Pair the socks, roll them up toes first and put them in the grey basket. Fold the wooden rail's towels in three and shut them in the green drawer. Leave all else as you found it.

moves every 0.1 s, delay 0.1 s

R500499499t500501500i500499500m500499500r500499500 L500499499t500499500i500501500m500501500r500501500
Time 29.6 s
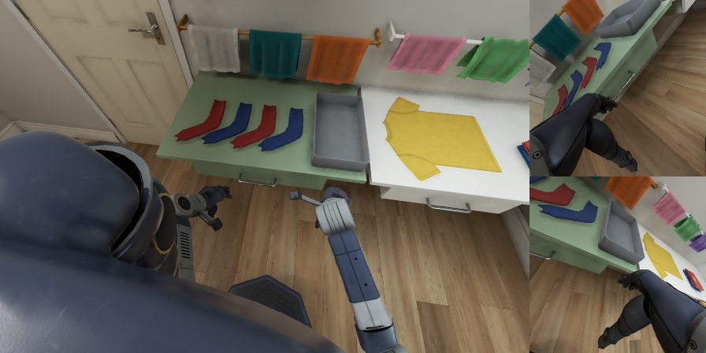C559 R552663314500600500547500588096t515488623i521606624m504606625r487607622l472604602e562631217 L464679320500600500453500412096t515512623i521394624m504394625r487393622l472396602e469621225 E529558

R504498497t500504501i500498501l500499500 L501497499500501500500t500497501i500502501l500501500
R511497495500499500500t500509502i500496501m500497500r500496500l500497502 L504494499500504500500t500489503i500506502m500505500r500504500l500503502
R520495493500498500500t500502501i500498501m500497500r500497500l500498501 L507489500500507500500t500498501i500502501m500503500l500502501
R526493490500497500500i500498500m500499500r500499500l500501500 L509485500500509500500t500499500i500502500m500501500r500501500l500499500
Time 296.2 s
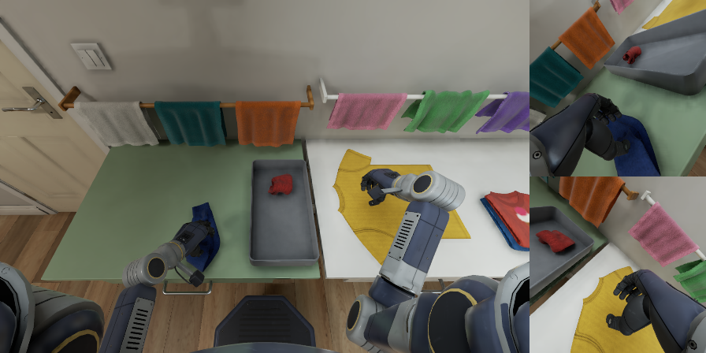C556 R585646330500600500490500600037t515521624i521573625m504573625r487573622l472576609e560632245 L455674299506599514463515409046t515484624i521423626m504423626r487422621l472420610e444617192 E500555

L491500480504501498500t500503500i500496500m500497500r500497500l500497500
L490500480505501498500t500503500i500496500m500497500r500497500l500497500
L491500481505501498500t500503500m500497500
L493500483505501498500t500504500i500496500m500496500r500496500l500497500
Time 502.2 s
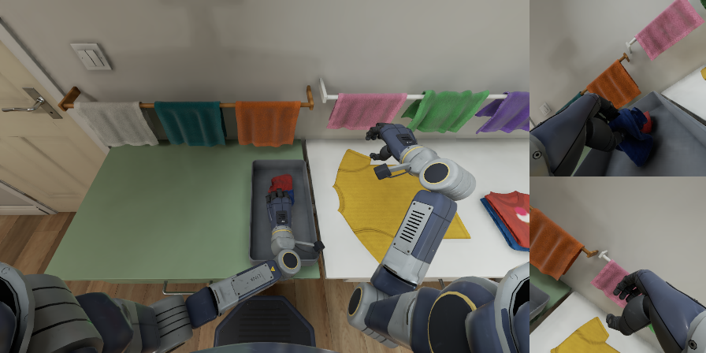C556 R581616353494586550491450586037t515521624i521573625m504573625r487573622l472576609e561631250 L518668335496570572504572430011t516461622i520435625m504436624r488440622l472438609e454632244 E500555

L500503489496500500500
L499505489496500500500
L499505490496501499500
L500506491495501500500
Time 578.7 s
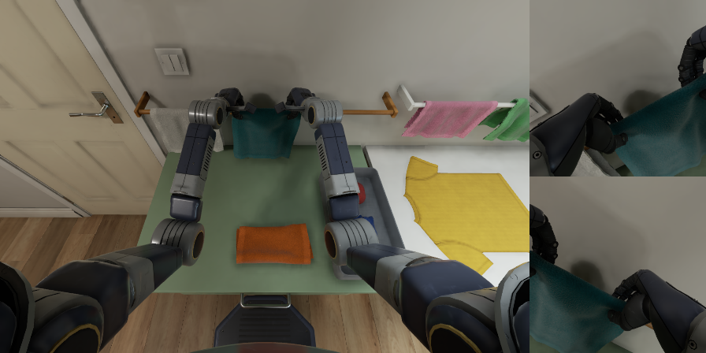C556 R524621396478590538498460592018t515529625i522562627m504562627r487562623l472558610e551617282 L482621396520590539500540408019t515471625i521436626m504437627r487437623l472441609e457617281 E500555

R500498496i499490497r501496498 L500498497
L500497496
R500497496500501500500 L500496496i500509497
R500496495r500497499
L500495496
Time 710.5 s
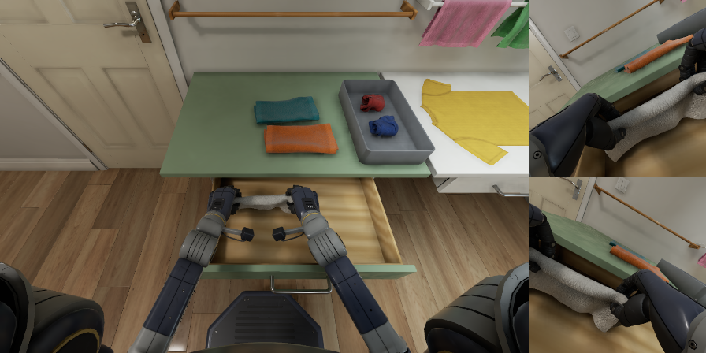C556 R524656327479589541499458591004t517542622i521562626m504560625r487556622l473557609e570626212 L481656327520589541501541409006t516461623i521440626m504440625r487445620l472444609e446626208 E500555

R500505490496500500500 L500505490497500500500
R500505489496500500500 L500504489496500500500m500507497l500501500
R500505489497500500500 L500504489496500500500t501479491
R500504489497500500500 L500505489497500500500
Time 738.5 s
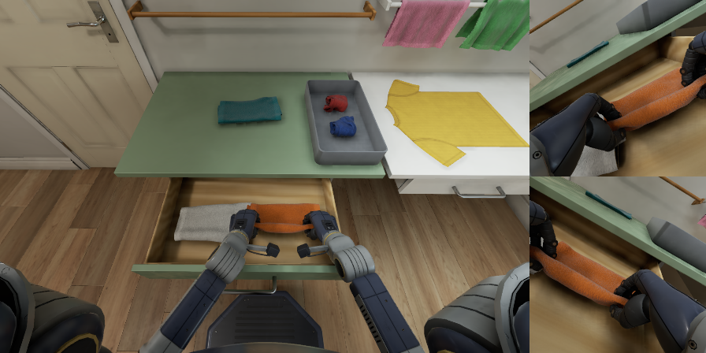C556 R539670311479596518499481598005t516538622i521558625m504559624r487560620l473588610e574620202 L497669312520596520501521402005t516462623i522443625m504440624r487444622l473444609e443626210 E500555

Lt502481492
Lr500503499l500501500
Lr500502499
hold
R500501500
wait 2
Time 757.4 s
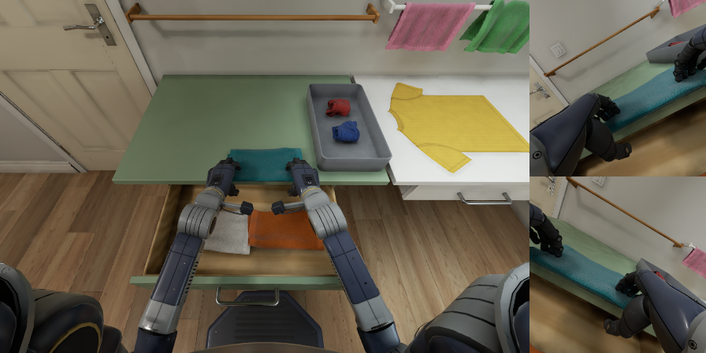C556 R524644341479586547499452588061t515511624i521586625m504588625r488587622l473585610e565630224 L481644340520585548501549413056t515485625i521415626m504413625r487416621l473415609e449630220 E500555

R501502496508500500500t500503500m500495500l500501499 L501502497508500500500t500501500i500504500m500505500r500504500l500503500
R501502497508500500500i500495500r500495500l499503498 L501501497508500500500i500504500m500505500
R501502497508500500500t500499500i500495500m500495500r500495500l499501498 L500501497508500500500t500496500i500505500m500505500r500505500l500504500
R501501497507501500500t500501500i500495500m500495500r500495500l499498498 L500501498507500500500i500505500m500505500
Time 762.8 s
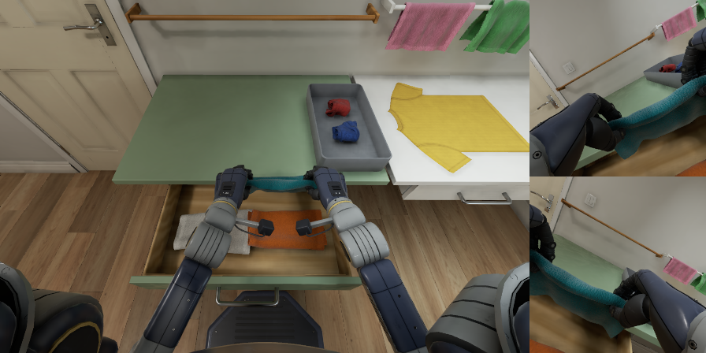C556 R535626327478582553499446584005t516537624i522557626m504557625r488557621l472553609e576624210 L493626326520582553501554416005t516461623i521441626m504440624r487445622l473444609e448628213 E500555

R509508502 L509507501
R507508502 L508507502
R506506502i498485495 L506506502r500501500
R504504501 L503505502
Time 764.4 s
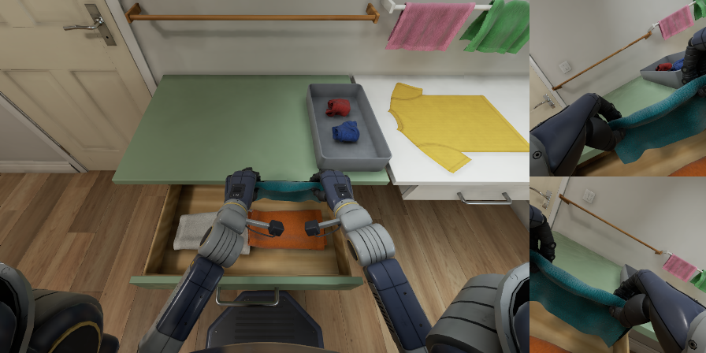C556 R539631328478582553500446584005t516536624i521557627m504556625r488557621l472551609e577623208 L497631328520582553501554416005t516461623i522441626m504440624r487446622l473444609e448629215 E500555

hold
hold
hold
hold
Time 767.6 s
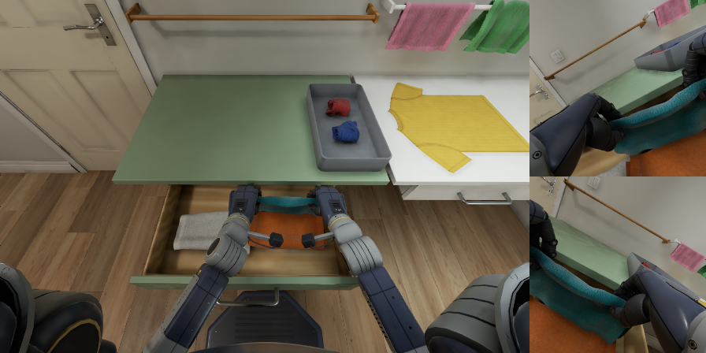C556 R540648324479586547499452588005t516536624i521557627m504556625r488557620l472551609e577620204 L498647324520586547501548412005t516461623i522441626m504440624r487446622l473444609e448627209 E500555

R500507491496500499500e506496496 L500506491497500500500
R500506491496500500500 L500507490496500500500
R500506490496500500500 L500506490496500500500i499514495
R500507490496500500500 L500506490496500500500
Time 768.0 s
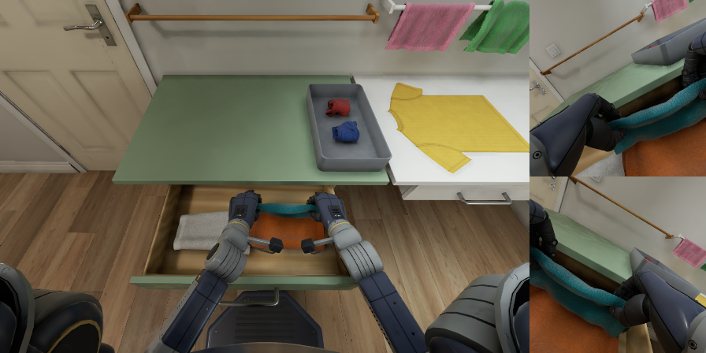C556 R540651320479588542499456590005t516536624i521556626m504556625r488557620l472551609e579619202 L498650320520588543501544410005t516461623i522441626m504440624r487446622l473444609e448626207 E500555

R500506490496500500500 L500506490496501500500
R500506490496500500500 L500506490496501500500t501482493m500505498
R500505489496500500500 L499505490496500500500
R499505489496500500500 L500505489496500500500
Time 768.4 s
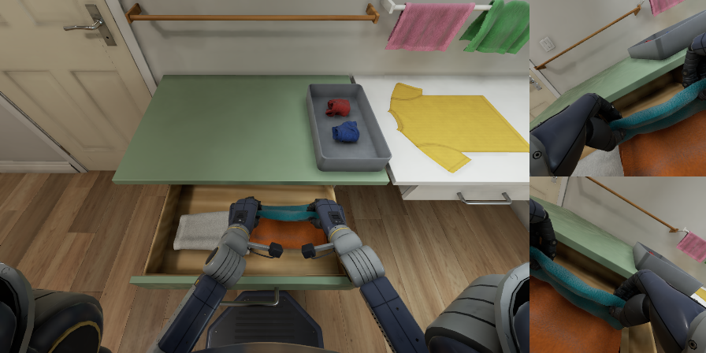C556 R540655315479591536499463593005t516536624i521556626m504556625r488557620l472551609e580617200 L498653315521591537501537407005t516461623i522441626m504441624r487446622l473444609e447624205 E500555

R499505490496500500500 L500505489496500500500r500501500
R500506490496500500500 L500506490496500500500
R500506490496500500500 L500507491496500500500
R500507491495500500500t502524490 L500507491496500500500
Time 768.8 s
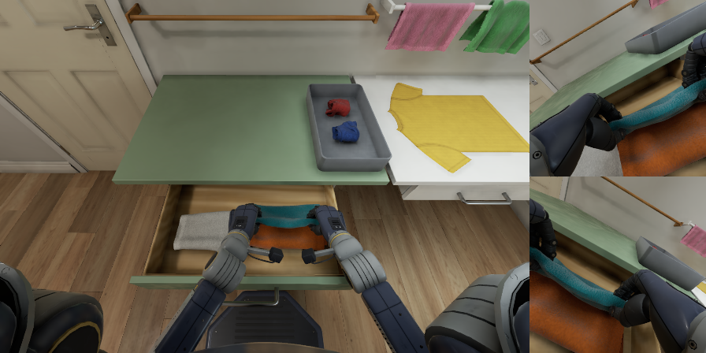C556 R540657311479593532499467595005t516536624i521556626m504556625r488557620l472551609e581616198 L498656311521592532501533405005t516461623i522442626m504441624r487446622l473444609e446624203 E500555

R500507491495500500500 L500507491496500500500
R500508492495500500500 L499508491495500500500
R500509493496500500500 L499509492495500500500
R500509493496500500500 L500509494496500500500i498514495
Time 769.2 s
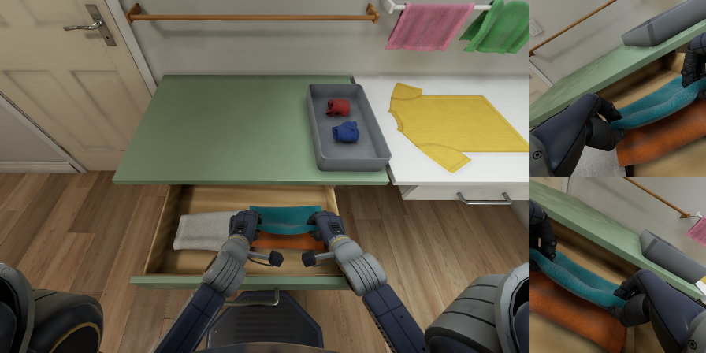C556 R540661307479595525499475597005t516536624i521556626m504556625r488557620l472551609e582615197 L498660307521595525501525403005t516461623i522442625m504441624r487446622l473444609e446623202 E500555

R500509494496500500500 L500509495496500500500
R499508496496500500500 L499508496496500500500i499514495
R499507497497500500500 L499507497497500500500t502481492l500501500
R500505498497500500500 L500505498498500500500
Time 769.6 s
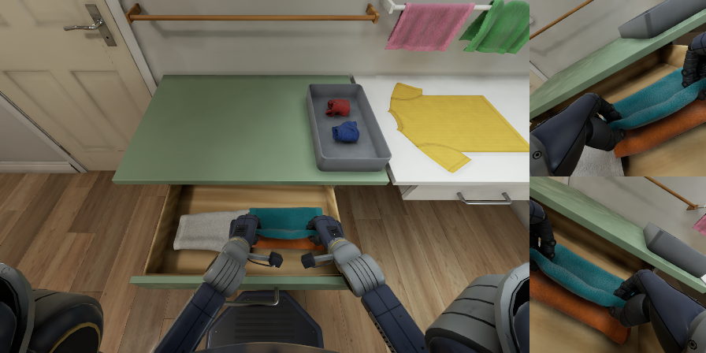C556 R540665305479596520499480598005t516536625i521556626m504556625r488557620l472551609e582615198 L498664305521596520501520402005t516462623i521442626m504441624r487446622l473445609e446623202 E500555

R500503498 L500503498m501505499
R500501499
L500501499r500502500
Lt501480492m500505498
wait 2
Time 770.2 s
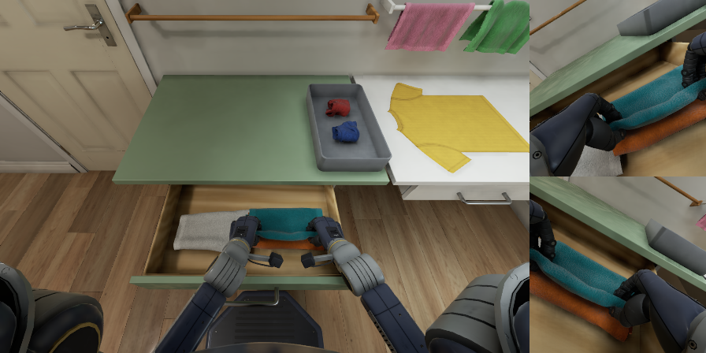C556 R540666305479596518499481598005t516536625i521556626m504556625r488557620l472551609e582615198 L498664305521596519501519402005t516462624i522442626m504442624r487446622l473445609e446623202 E500555

R500500500
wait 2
R500500500499500500500 L500500499498500500500
R500500500497500500500t501519493i499488495m500496498l500502500 L500500499497500500500t501481492
R500499500494500499500t500508498i499496498m500499500r500501501l500506500 L499499500496500500500t501485495i499510497m500504499r501500499l499499500
R500498499493500499500t500499500i500503499m500504500r500503501l500509500 L499499500494500500500t500496499i499503499m500501500r500496499l499495500
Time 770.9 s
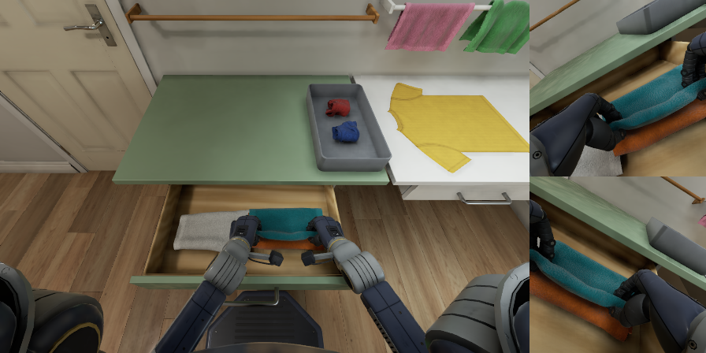C556 R540666305479597515499485599005t515535625i522556626m504556625r488557620l472552609e583616199 L498664304521596516501516401005t516462624i522442626m504442624r487446622l473445609e446623203 E500555

R500498499492500500500t500498500i500504499m500504500r500504501l500507500 L499499499493500500500t499503501i499498500m500498501r500493499l500493500
R500498499491499500500t500499499i500503499m500504500r500502500l500506500e503508514 L499499499493500500500t499505500i500496499m500496500r500492500l500493500
R500498499491499500500t499497499i499505499m500505500r500504500l500506500 L499499499493500500500t499506500i500495499m500495501r500493500l500494500
R499498498491500500500m499505500l500505500 L500499499493500500500r500496500
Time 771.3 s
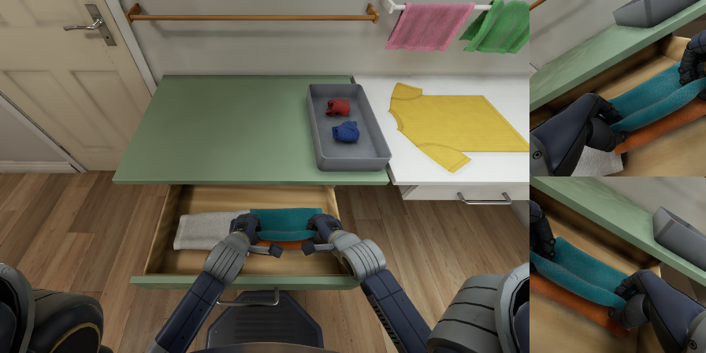C556 R540665304480598502499497600014t515532625i521561625m504561625r488561621l472561609e583618204 L498664304521598506501506400013t515467625i521439625m504439625r487439621l473438609e446625207 E500555

R499499498492500500500t500495500i499506500m499507500r500505500l500506500 L500499498494500500500t500505500i500496500m500494501r500496500l500495500
R499499498493500500500t500495500i500505500m500507500r500505500l500505500 L500499498495500500500t500504500i500496500m500493500r500496500l500495500
R500499497m500507500r500505500l501505500 L500500497t500504500i500496500m499491500r500495500l500495500
R499499496500500500500t500496500i501503500m500506500r500505500l501505500 L499500496t500503500i500497500m499492500r500496500l500496500
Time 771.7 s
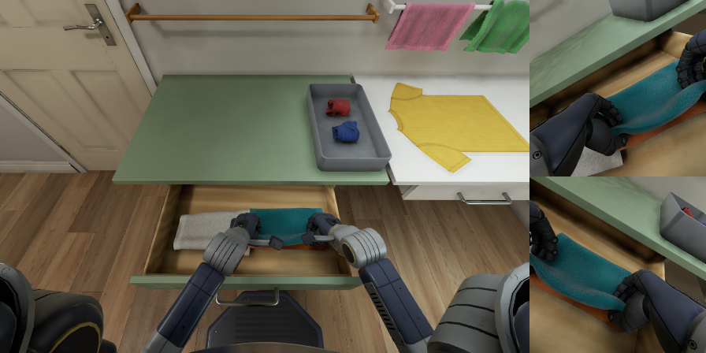C556 R540664303480598491499509600026t515527624i520568625m504568625r488567621l472568609e581622209 L498663303521598498501498400024t515473624i521434625m504433625r487434621l473432609e447627211 E500555

R500500495502500500500t500496500i500503500m500503500r500505500l500505500 L500500496t500505500i500496500m500491500r500495500l500495500
R500500496t500495500i500504500m500502500r500505500l500505500 L500500496501500500500i500496500m500493500r500495500l500496500
R500500496502500500500t500495500i500504500m500502500r500505500l500505500 L500500496t500506500i500495500m500492500r500494500l500495500
R499500496t500495500i500504500m500503500r500504500l500504500 L500500496i500495500m500493500r500494500l500495500
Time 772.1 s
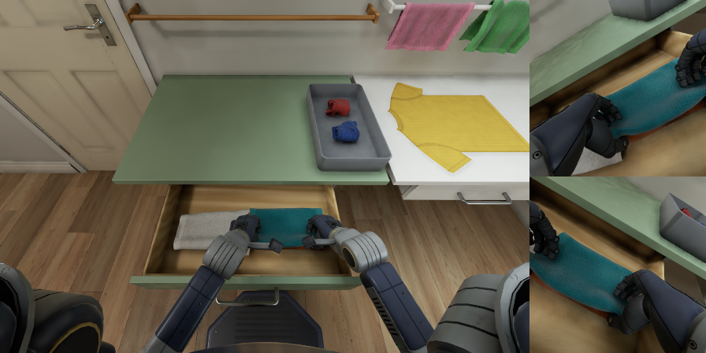C556 R540665301480598494499506600037t515521624i521573625m504573625r488573621l473575609e583620206 L498663301520598499501499400037t515478624i521428625m504424625r487427621l473426609e447626209 E500555

R499500496502500500500t500495500i500505500m500504500r500506500l500505500 L500500496501500499500t500506500i500494500m500492500r500494500l500494500
R500499496 L499499496l500495500
R500494496t501497500i500503500m500503500r500504500l500503500 L499494496i500497500m500496501r500497500
R500488497t501497500i500502500m500502500r500503500l500502500 L500489497t501503500i500498500m500497501l500498500
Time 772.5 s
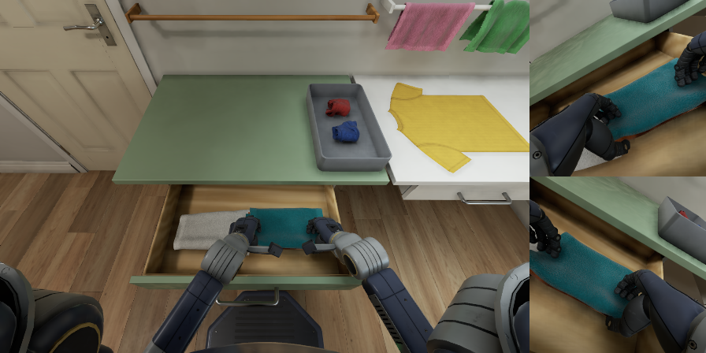C556 R540664300480598496499504600045t514517624i521577625m504577625r488578621l472580609e584619205 L498663300521598500501500400049t514483624i521423625m504417624r487421621l473420609e446626207 E500555

R500482498r500501500 L500483498m500499501
R499479498t500498500i500502500m500502500r500501500l500502500 L500479499t500502500i500498500m500502500r500499500l500498500
R499479500502500500500 L500479500501500500500m500504500
R500480502504500500500t500498500i500503500m500502500r500502500l500502500 L500481502502500500500t500502500i500498500m500503500r500498500l500498500
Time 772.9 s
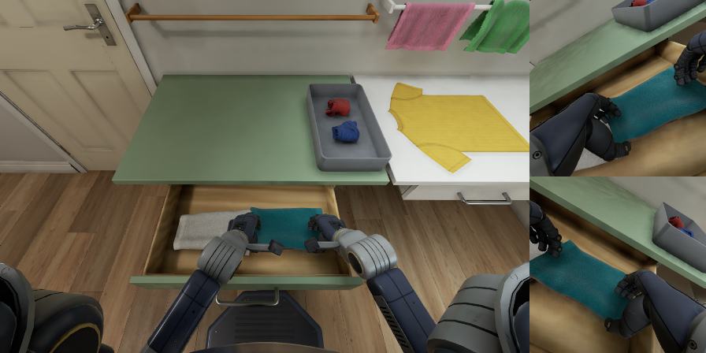C556 R540655299480598497499503600051t515514624i521579625m504580625r488580621l472583610e583619204 L498654299521598500501500400052t515486624i521420625m504417625r487420621l473417609e446626209 E500555

R500481503504500500500 L500482503503500500500m500501500
R500481504504500500500t500497500m500502500r500502500l500502500e502500502 L500482505503500500500t500502500i500498500m500499500r500498500l500498500
R500482506505500500500t500498500e501502504 L499483506503500500500t500502500
R499484506504500500500t500498500i500501500m500502500r500501500e498504504 L499486507i500498500
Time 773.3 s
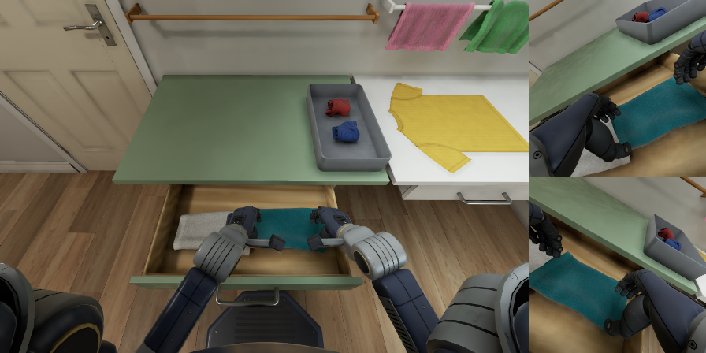C556 R540648301480598503499497600055t515512624i521582625m504582625r488582621l472585609e583619205 L498647301521598504501504400054t515488624i521419625m504418625r487418621l473415609e446627211 E500555

R499487506503500500500r500501500 L500489506502500500500m500499500r500499500
R499491504502500500500 L500491505
R499495502 L500495502501500500500
hold
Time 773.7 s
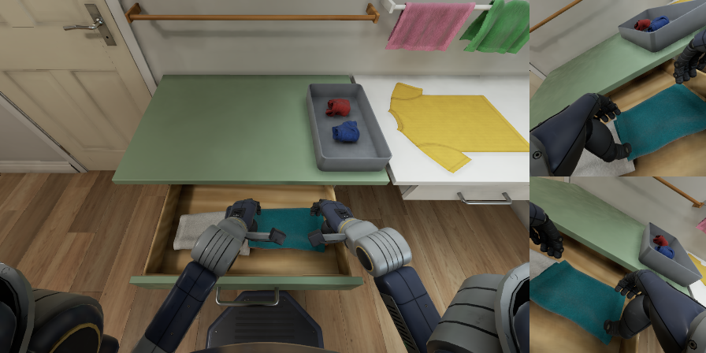C556 R540643304479598507499493600057t515511624i521582625m504583625r488583621l472585609e582620207 L498642304521598507501507400056t515489624i521417625m504417625r487417621l473415609e447629216 E500555

hold
R500500499
B499500500
B492500500
B478500500
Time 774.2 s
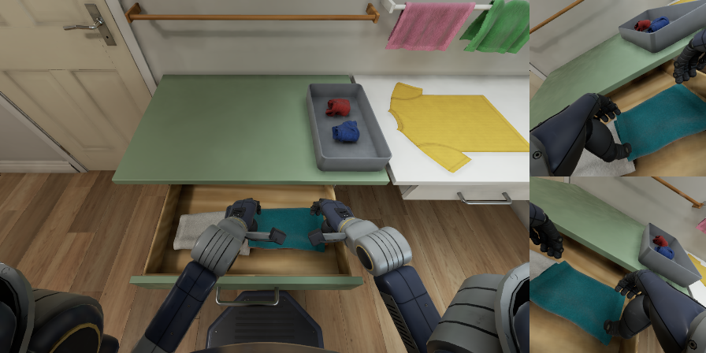C556 R540643303479598506499493600057t515511624i521582625m504583625r488583621l472585609e582620207 L498643303521598507501507400057t515489624i521417625m504417625r487417621l473415609e447629215 E500555

B463500500
B452500500
B446500500
B444500500
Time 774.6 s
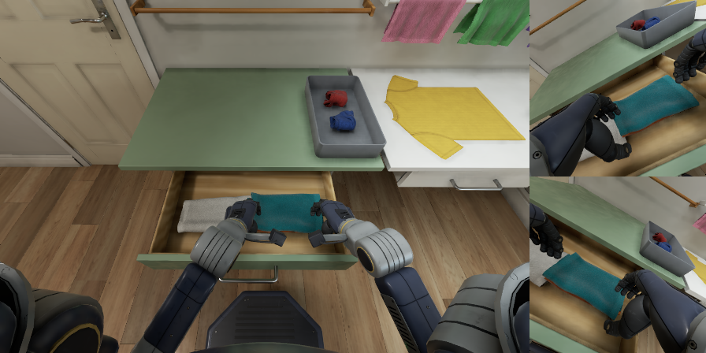C556 R540642303479598507499493600057t515511624i521582625m504583625r488583621l472585609e582620206 L498642303521598507501507400057t515489624i521417625m504417625r487417621l473415609e447629215 E500555

B447500500
B455500500
B467500500
B482500500
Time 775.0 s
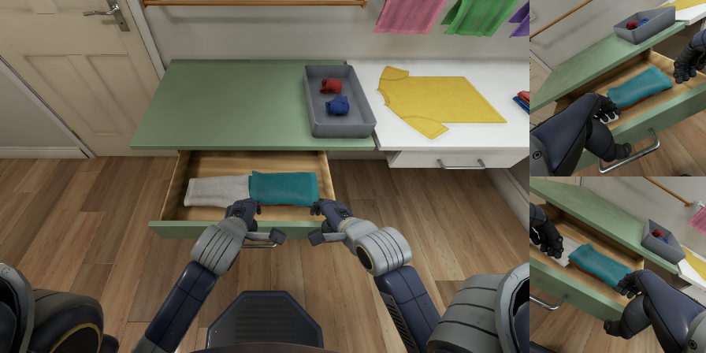C556 R540642304479598507499493600057t515511624i521582625m504583625r488583621l472585609e582621208 L498642304521598507501507400057t515489624i521417625m504417625r487417621l473415609e447629217 E500555

hold
hold
hold
hold
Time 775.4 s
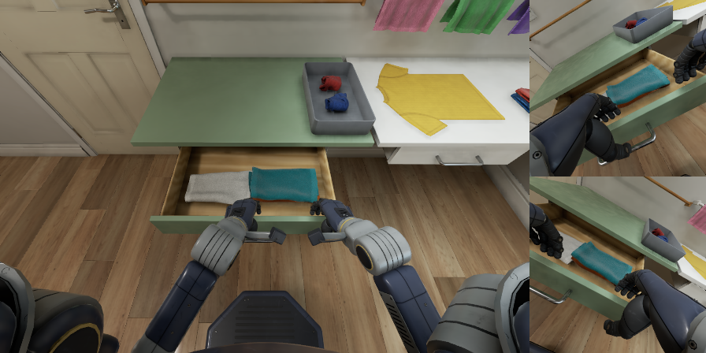C556 R540643303479598506499493600057t515511624i521582625m504583625r488583621l472585609e582620206 L498643303521598507501506400057t515489624i521417625m504417625r487417621l473415609e447629215 E500555

hold
hold
hold
hold
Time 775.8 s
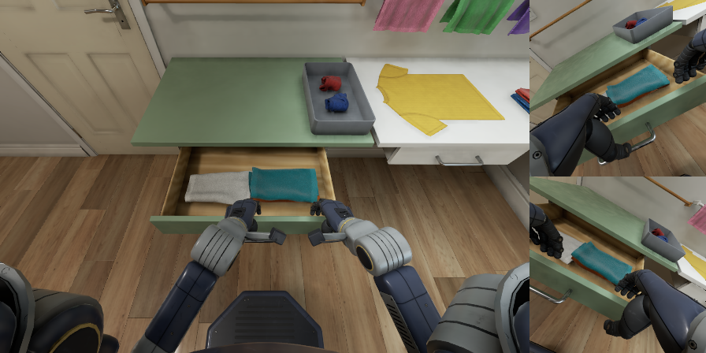C556 R540643304479598507499493600057t515511624i521582625m504583625r488583621l472585609e582620207 L498643304521598507501507400057t515489624i521417625m504417625r487417621l473415609e447629216 E500555

L499500496t500499500i500501500r500501500l500501500
L499500492501500500500t500496500i500504500m500504500r500504500l500504500
L499500488502500500500t500493500m500502500
L499500485503500500500t500497500m500503500
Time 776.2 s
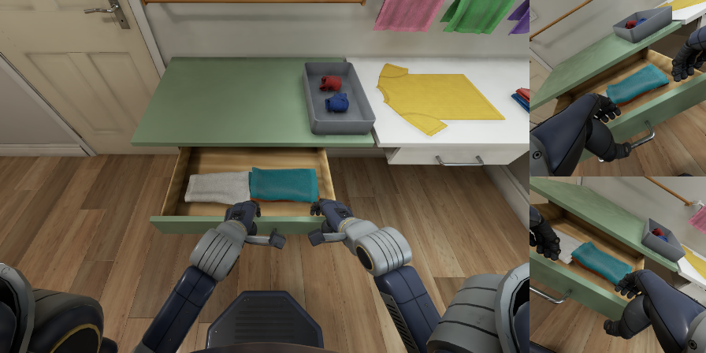C556 R540643304479598506499493600057t515511624i521582625m504583625r488583621l472585609e582620207 L498643301521597508501508400052t515487624i521419625m504419625r487419621l473417609e446628213 E500555

L498502484503500500500t500499500m500501500r500504500l500504500
L498503483502500500500t501490499i500506500m500504500r500506500l500506500
L498503484502500500500t500498500i500503500r500503500l500503500
L499504485503500500500t500496500i500505500m500505500r500505500l500505500
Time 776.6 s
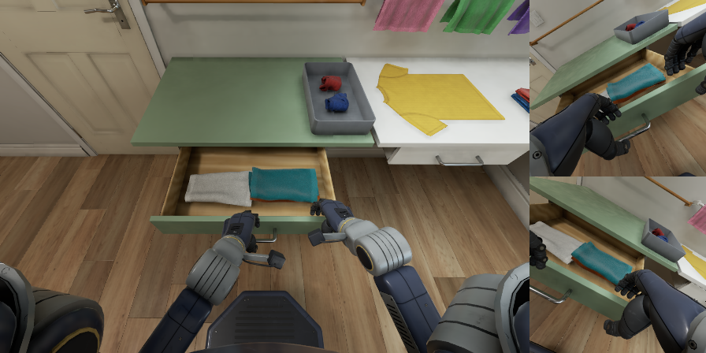C556 R540643304479598506499493600057t515511624i521582625m504583625r488583621l472585609e582620207 L497644294521597512501512401040t516479624i521425625m504423625r487425621l473423609e443622201 E500555

L499507486504500500500t499498500i500504500m500505500r500505500l500505500
L498510487504500500500i500504500m500505500
L498515488504500500500t500497500i500504500m500505500r500505500l500505500
L498519488504500500500t500493500i500508500m500505500r500505500l499505500
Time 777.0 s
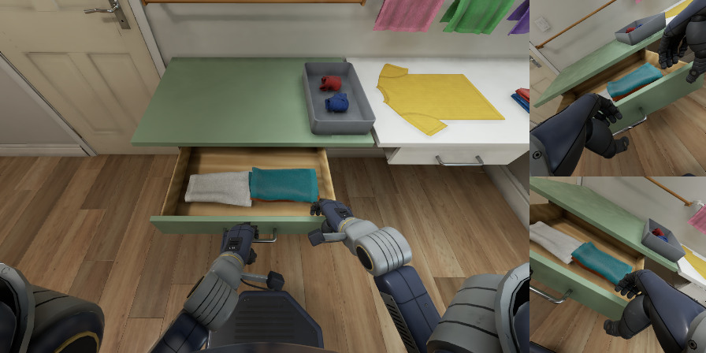C556 R540643304479598506499493600057t515511624i521582625m504583625r488583621l472585609e582620207 L496647289521596517501517401034t515477624i521428625m504428625r487430621l473428609e439616193 E500555

L498522490505500500500t500497500i500504500m500505500r500505500l500505500
L498524492505500500500t500493500i500504500m500505500r500505500l500505500
L499524495504500500500t500497500i500504500m500505500r500505500l500505500
L499524499504500500500t500493500m500505500r500505500l500505500
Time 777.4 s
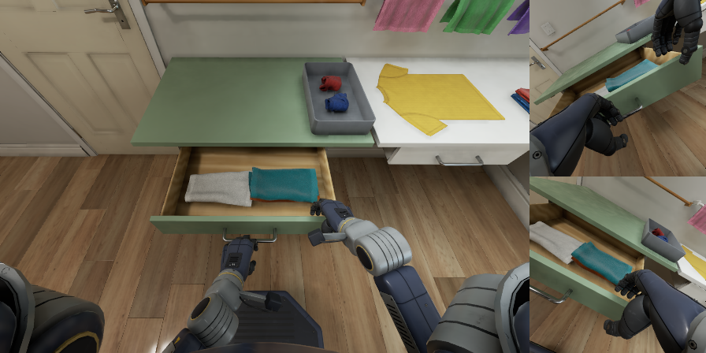C556 R540643304479598507499493600057t515511624i521582625m504583625r488583621l472585609e582620207 L496657285520595523501524403022t515471624i521434625m504434625r487436621l473434609e438609186 E500555

L499524502504500500500t500496500i500504500m500505500r500505500l500505500
L500522503504500500500t500496500i500504500m500505500r500505500l500505500
L500518503503500500500t500496500i500504500m500505500
L500513503502500500500t500496500i500505500m500504500
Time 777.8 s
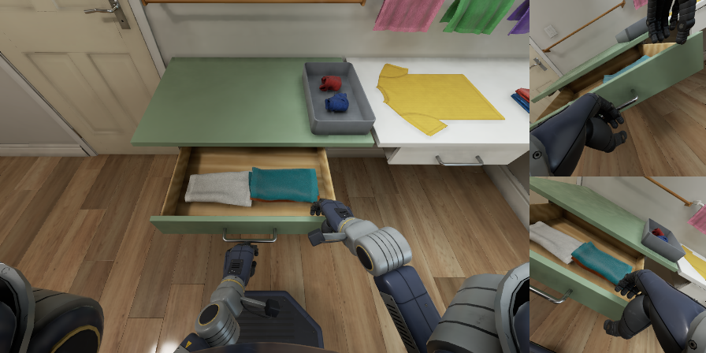C556 R540643304479598507499493600057t515511624i521582625m504583625r488583621l472585609e582620207 L496668286520593529501530405009t515465624i521440625m504441626r487443621l473441609e443608183 E500555

L500507502t500496498i500502499m500502499
Lt501488496i499507498m500504498
Lt500498500i500501500m500501500
Lt501494498i500504499m500502499
